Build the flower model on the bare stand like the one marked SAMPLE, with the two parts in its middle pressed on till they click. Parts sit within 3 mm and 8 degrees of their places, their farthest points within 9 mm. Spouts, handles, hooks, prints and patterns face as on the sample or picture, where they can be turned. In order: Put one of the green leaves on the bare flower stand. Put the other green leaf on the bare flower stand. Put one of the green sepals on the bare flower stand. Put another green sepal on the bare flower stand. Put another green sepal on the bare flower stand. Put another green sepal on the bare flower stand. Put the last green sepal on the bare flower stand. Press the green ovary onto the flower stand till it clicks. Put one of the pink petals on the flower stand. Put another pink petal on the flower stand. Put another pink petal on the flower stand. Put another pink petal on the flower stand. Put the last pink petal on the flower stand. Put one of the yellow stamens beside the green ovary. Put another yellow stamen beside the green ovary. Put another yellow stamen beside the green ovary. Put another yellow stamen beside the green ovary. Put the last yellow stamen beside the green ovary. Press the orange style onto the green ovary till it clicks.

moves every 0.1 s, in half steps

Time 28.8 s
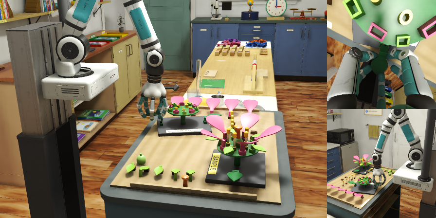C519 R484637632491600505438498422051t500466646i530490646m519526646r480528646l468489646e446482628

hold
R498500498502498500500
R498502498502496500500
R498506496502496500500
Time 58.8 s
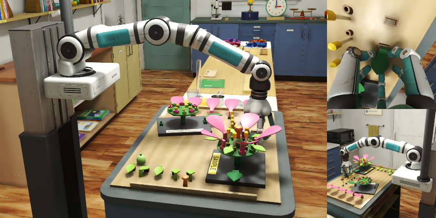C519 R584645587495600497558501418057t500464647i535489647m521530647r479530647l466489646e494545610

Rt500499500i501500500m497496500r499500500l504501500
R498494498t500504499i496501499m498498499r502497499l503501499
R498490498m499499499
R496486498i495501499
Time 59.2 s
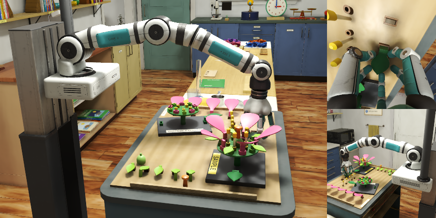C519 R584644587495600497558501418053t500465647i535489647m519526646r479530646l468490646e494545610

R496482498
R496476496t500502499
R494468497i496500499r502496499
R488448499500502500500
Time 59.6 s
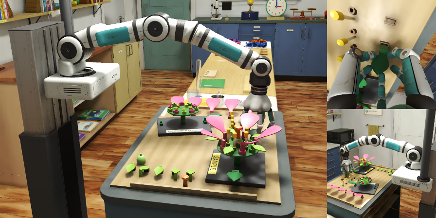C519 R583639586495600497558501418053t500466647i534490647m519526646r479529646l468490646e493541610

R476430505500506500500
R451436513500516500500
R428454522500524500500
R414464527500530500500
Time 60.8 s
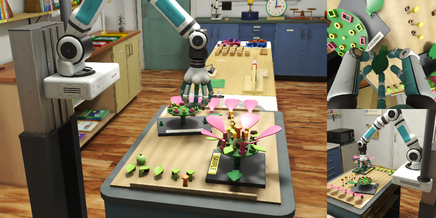C519 R525616606495600501483500401052t500466646i534489647m519526646r480528646l468490646e453486620

R376474541500548502500
R376476541500548504500
R380488545502546504500
R389508550502542502500
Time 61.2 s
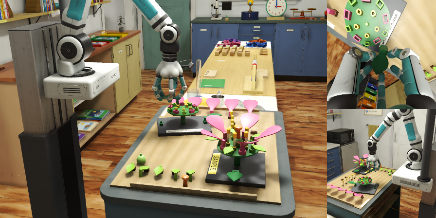C519 R498612615495600503450500414052t500466646i534489647m519526646r480528646l468490646e431477626

R416550557500528502500
R446584560500514502500
R472592555
R483582544
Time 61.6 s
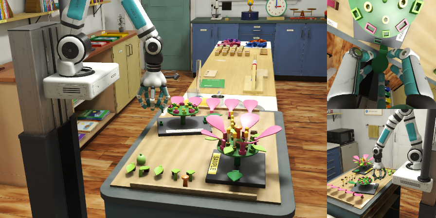C519 R485627628495600503438499421052t500466646i534489647m519526646r480528646l468490646e435478628

R489560527i496500499r502498499l500501500
R493538511
R496516500
hold
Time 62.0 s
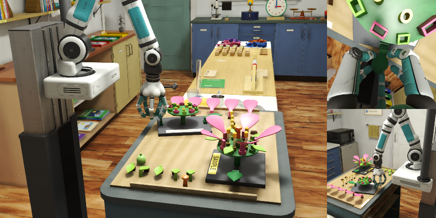C519 R484636632494600503438499421052t500466646i533489647m519526646r480529646l468490646e445481629

hold
hold
R498502498
R498504496
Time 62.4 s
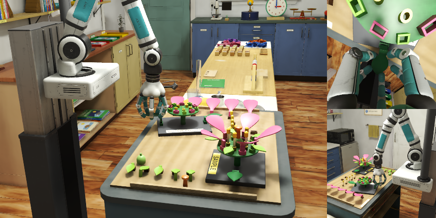C519 R484636632495600504438499421052t500466646i533489647m519526646r480529646l468490646e445481629

R498504496
R498504498
R498504498i497501499l501499500
R498504498
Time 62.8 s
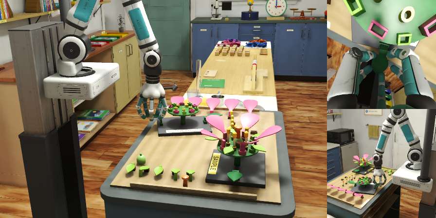C519 R484638631495600504438499421052t500466646i533489647m519526646r480529646l468490646e446482629

R496504498
R496506498
hold
hold
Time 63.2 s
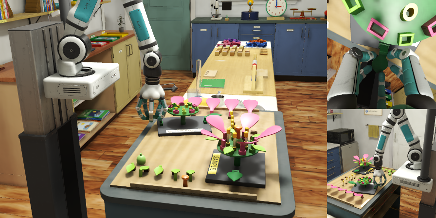C519 R483639631495600504438499421050t500467646i532490646m519526646r481527646l468489646e447483629

Rt500502500m500499500l502501500
Rr500499500l502501499
hold
R500498498500500504500t500502500i498500500m499499500r500498500l502501500
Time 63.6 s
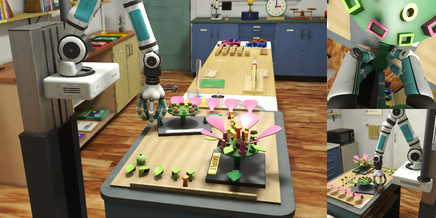C519 R483639631495600504438499421048t500468646i532490646m519526646r481526645l470490645e447483629

R502496498501500508500
R502496500499500508500
R500498500499500506500t500502499i497500500m499499500r501499500l502501500
R500498498t500502499
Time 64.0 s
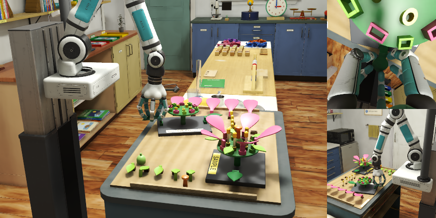C519 R484639631489599503438496421046t500469646i531492646m518525646r482525645l471491646e449483629

Rt500502499m499499500r501499500
hold
Rt500502500
R498500498500502500500i497498499
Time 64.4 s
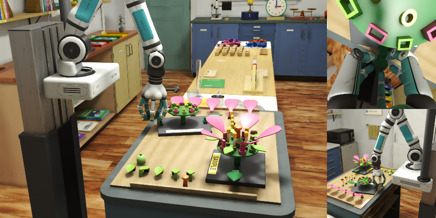C519 R484638631489599503438496421044t500469646i530492646m517524646r482524645l472491646e449483629

R498498500500506502500m500499500l501500500
R500498500499510506500t500502500m499499500r501499500
R504498502499516506500
R504498502499518506500
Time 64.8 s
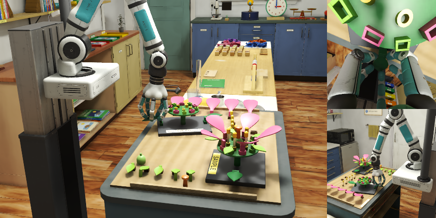C519 R484638632486599503433493426042t500470646i529491646m517523646r483523645l473491646e450484629

R504498502499518506500t500502499i496499500m499499500r501499500l502500500
R504500500499516508500
R502500500499512506500t500502499
R500498500500506502500
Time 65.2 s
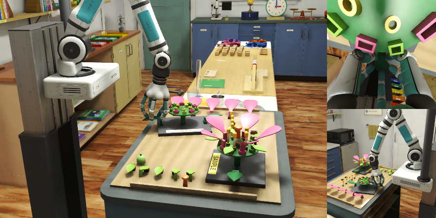C519 R485638632481598504425488435040t500472646i527492646m516522646r484522645l474492646e453485629

R500498500500502500500
hold
hold
R498500498
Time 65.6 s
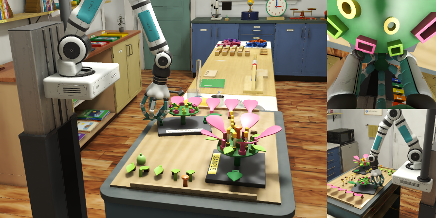C519 R486638632481598504424488436040t500472646i527492646m516522646r484522645l475491646e453485630

hold
R500502498500500498500
hold
R500504500500500498500
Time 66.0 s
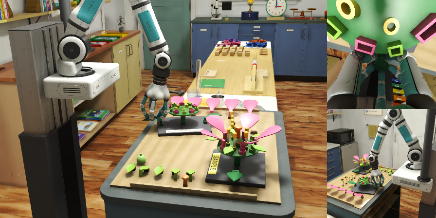C519 R486639632482598504424488436039t500472646i527492646m516522646r484522645l475492646e453486630

hold
R498502500500500498500l501500499
R498500498
hold
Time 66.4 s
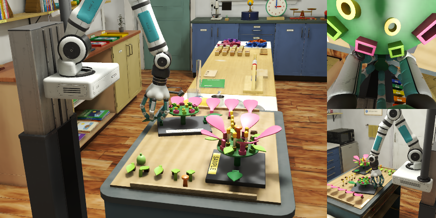C519 R486639632483598504424489436039t500473645i526492646m516522646r484522645l475492645e453486630

hold
Rr500499500
hold
Ri499499500
Rr500501500
R498500498500500498500i501500500
R496498498499500494500t500499500m501501500l499500500
R494498499501500494500t500498500i502499500r499502500l498499500
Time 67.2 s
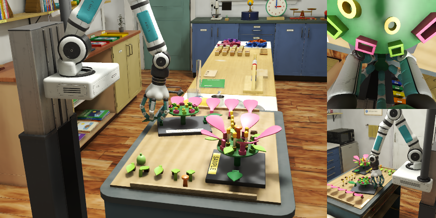C519 R486639632485599503424491436040t500472646i527493646m516523646r484523645l475492645e452485630

R494498499501500494500m501502500
R496498498t500496500i503498500m502503500r497503500l496499500
R496496498500500498500r498502500
Rt500498500
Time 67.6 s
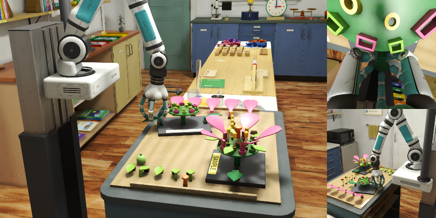C519 R485639632487599504424493436047t500468646i530491646m518525646r482525645l471491645e451484630

hold
hold
R494498499500500498500t500496500i504498500m503503500r498503500l496499500
R492494497t500492501i508497501m505507501r495507501l492497501
R490490497502498498500t500489501i511496500m507509501r493510501l488496501
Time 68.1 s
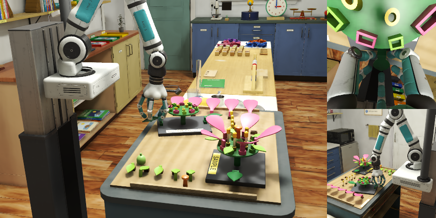C519 R485638632488599504424493436057t500463646i535489646m521530646r479529646l466489646e450484630

R488486499502496496500t500488501i512496500m508510501r492511501l487496501
R484486502500494496500t500488500i512496500m508511500r492511501l487496501
R482484504500494496500t500488500i512496500m508511500r492510500l487496500
R481486508502494496500t500491500i510497500m506508500r494508500l490497500
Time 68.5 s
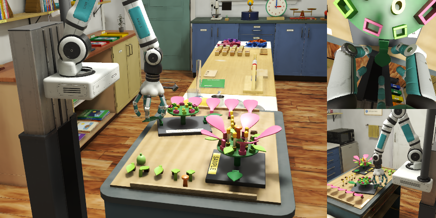C519 R482635633491600504426496432087t500448646i548485646m530542647r470541647l451484646e445481630

R481488512502496496500t500494500
R482494516500496496500
R484496520500496496500m501501500
R492498515
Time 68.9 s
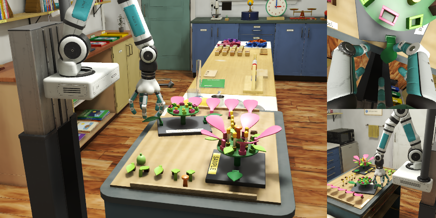C519 R478634637494600503428498430095t500444646i553483646m532545647r467545647l447483646e440479632

R497500506502498500500
hold
hold
R498498498
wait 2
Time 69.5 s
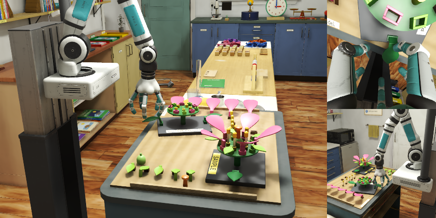C519 R478635638494600504429498430095t500444646i553483646m533545647r467545647l447483646e440480632

R498498500498500504500
R498498502499500508500
R498500504499500510500
R498502504501500508500
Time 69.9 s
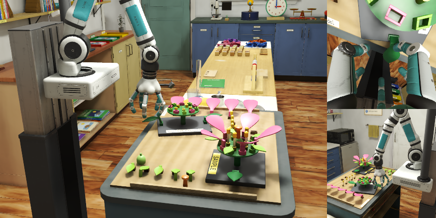C519 R478635638489599503429494430095t500444646i553483646m533545647r467545647l447483646e442480632

R498504502
R498504498
R500504498
R502504498500500498500i501499501
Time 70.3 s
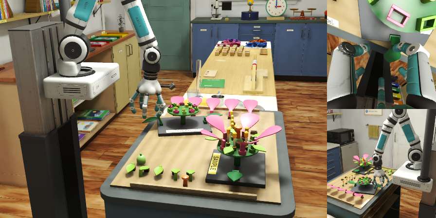C519 R478636639487599503429493430095t500444646i551484646m533545647r467545647l447483646e444481633

R504502500
R504502500500500498500i503498501
R504502500500500498500i504497501
R504502500502500498500i506496501
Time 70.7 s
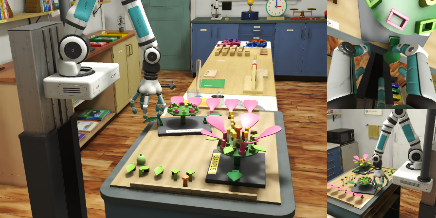C519 R479636639489599503429494430095t500444646i549485646m533545647r467545647l447483646e444481633

R504502500502500498500
R504504498500500498500i507496501
R502504498i507497501
R500504500i507497501
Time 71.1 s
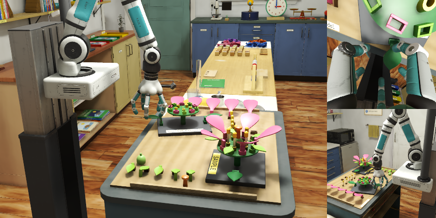C519 R480636639491600503429495430095t500444646i552483646m533545647r467545647l447483646e444481633

R500504500502500500500i507497501
Ri506498501
hold
hold
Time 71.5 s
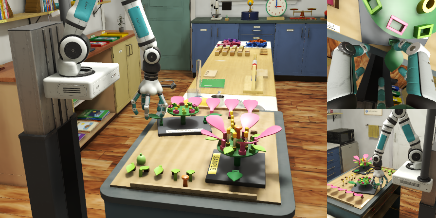C519 R481636639492600503429496430095t500444646i556482647m533545647r467545647l447483646e444481633

Ri502498500
Ri501499500
R496506498
R496508498500500500500i500499500
R494510499
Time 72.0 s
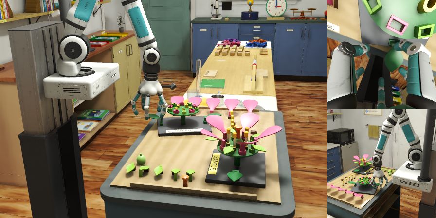C519 R481637639492600503429496430095t500444646i556482646m533545647r467545647l447483646e444481633

R494512499502500500500i499499501
R496512498
R496510498i499500501
R496508498i499499501
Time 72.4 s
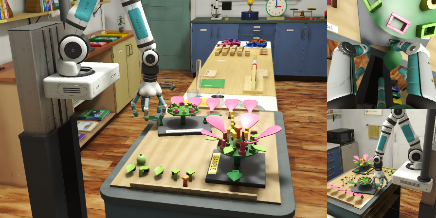C519 R480638639494600503429498430095t500444646i554482646m533545647r467545647l447483646e446482633

hold
R498498498i499500501
R498492498501498506500
R498492498
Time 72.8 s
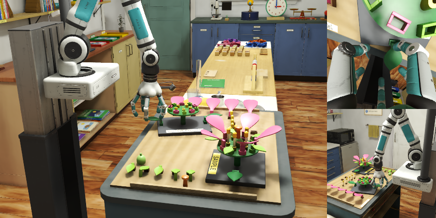C519 R480638639492600503429497429095t500444646i553482647m533545647r467545647l447483646e445482633

Ri500501500
R498498498
hold
R498494498t500502500i498501499m499498500r502498500l502501500
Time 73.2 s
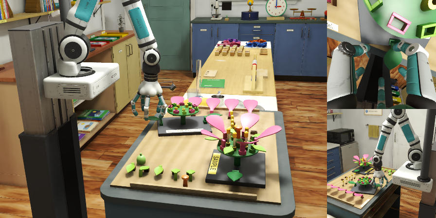C519 R480637639491600503429496429095t500444646i553483647m533545647r467545647l447483646e445482633

R498482498502498500500t500506500i495502499m496495500r504495500l506502500
R499466494502488498500t500509500i492503499m494492500r506493500l509503500
R500446484502466498500t500511500i490503500m493491500r507491500l511503500
R501432472502442498500t500511500i489503500m493491500r507491500l511503500
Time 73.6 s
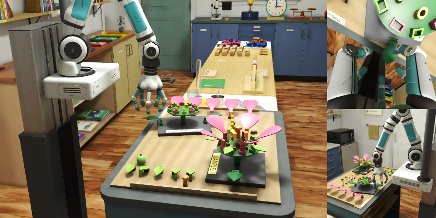C519 R481629637492600503443498418076t500454647i545486646m527537647r473537647l456486646e437479632

R503428455504422496500t500512500i489503500m493490500r507490500l511503500
R504438441504414496500t500510500i489503500m494491500r506491500l510503500
R500464426504416498500t500504499i494502499m496495498r504495498l506502499
R499488416504422500500t500501500i500500501m499499500r500499500l500500501
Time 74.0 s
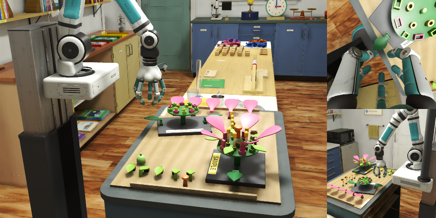C519 R481618624494600502501502400054t500464646i534489646m520528646r480528646l467489646e424475629

R499502412504424500500t500502500i499500500m499499500r501499500l501501500
R499506412504424500500t500501500i498501500m499498500r501499500l502501500
R499506412504424500500t500510497i485505495m491488495r509488495l515505495
R498506408504424500500t500501500i498501500m500499500r501499500l502500500
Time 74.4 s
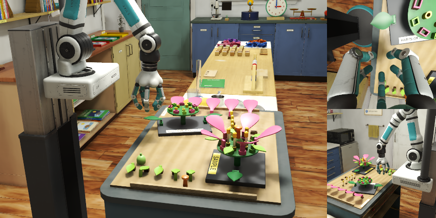C519 R481619605493600502554505416042t500469645i528491645m516523644r483523644l473491645e426476624

R496506404502422502500t500503499i496502499m497496499r502496499l504501499
R498506402502418502500t500496502i505498503m504505503r496505503l494498503
R498506402502416504500i503499501l496499501
R497506398502414504500i503499501
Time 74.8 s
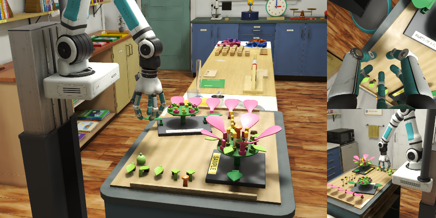C519 R481620584491600500592509462049t500467647i531490646m519526647r481526646l469490646e432478617

R499508394502410504500
R498508390501408506500
R498508390501406506500
R496506392499406506500
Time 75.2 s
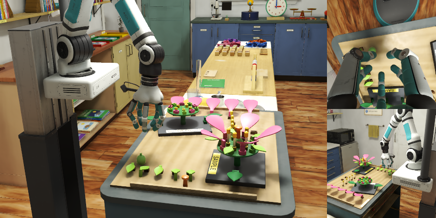C519 R481622560489599496595512530051t500467647i532490646m519526647r480527647l468490646e437482607

R496506392497408506500
R495506398496414504500
R492504404496420504500
R490500425496436504500
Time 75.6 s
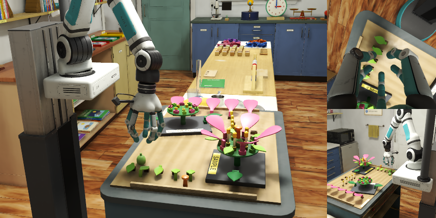C519 R480623538490599488560516579051t500467647i532490646m519526647r480527647l468490646e439485598

R492498449496458502500
R495498474498478500500
R497500492498492500500
hold
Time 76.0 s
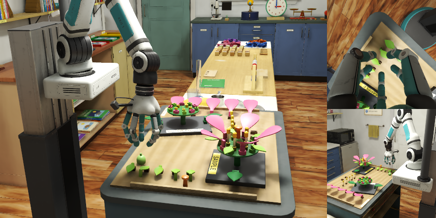C519 R479623533492599485547517586051t500467647i532490646m519526647r480527647l468490646e439487595

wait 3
R498498502
hold
R498498502
hold
hold
Rm500501500
Rt500494502i509497503m504505502r497505502l491497503
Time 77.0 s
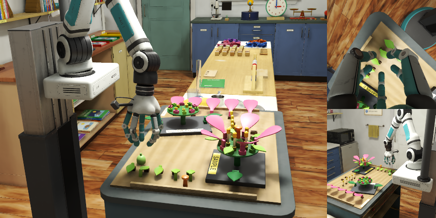C519 R479623533492598485548517586051t500467647i532490646m519527647r480527647l468490646e439486595

Rt500478505i526491506m513518505r487518505l471491505
Rt500458503i562480495m525534503r477532503l447483499
Rt500453498i567478484m527538498r474535499l430477482
Ri554483479m520528495r478531495
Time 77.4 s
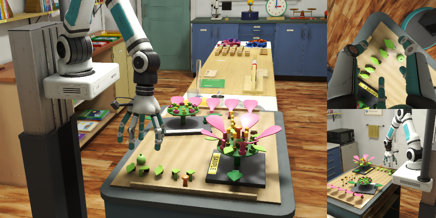C519 R479623533492598485548517586122t500429651i583473648m540555652r461554651l420474649e439486595

Rt500482496m513517495r486519495
Rt500491498i512496490l488496490
Ri505498495m503504499
hold
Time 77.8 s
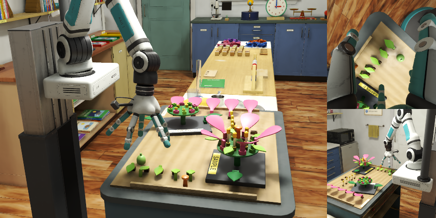C519 R479623533492598485548517586158t500409647i611464631m553572647r447572647l390464631e439486595

R498500502t500504500m499499500r501498500
R498504502t500508500m496495500r503495500
R498510500t500511500m495493500r505493500
R498512500t500511500m494492500r506492500
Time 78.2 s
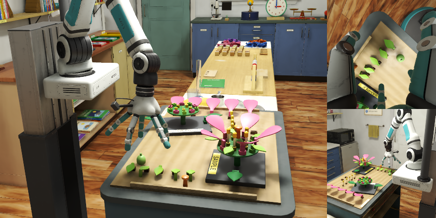C519 R479624533492598485548517586152t500416647i612463629m549568647r450568647l390464631e439487594

R498512500t500509500m494492500r506492500
R498512500t500507500m494491500r507491500
R498512500t500505500m494492500r507491500
R498512500t500505500m494492500r507491500
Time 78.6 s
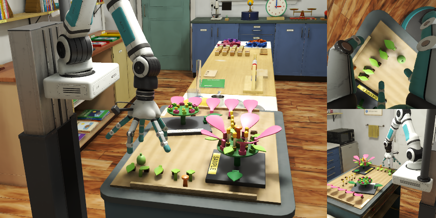C519 R479627533491598485548517586128t500427647i612463629m542558647r458557647l390464631e441488593

R498512500t500506500m494491500r507491500
R498512500t500507500m493491500r507491500
R498512500t500508500m493491500r507491500
R498512500t500508500m493491500r507491500
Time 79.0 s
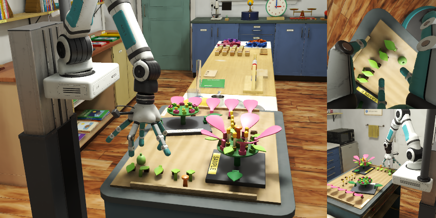C519 R479630533492598485548517586106t500435647i612463629m535548647r466547647l390464631e442490591

R498512500500498500500t500508500m493491500r507490500
R498512500t500508500m493491500r507490500
R498512500t500508500m493491500r507490500
R496512500t500509500m493490500r507490500
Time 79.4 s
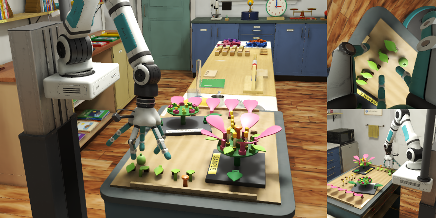C519 R479633533492598485547517587081t500444647i612463629m527537647r474536647l390464631e443491590

R496512500t500510500m493490500r504494500
R498512500t500511500m497495500r503495500
R498510500t500511499m497495499r503496499
R498512502t500511499
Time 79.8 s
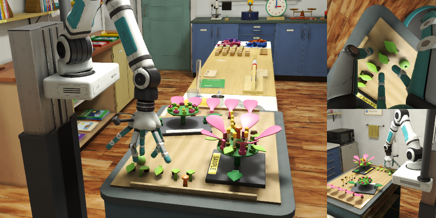C519 R479636533492598485547517587061t500457647i612463629m521529647r479529647l390464631e444492588

R498512502t500506500r501498500
R498512500t500505500m499499500
R498512500t500501500r500499500
R498512500t500505498i498501502m497496498r503496498l499500499
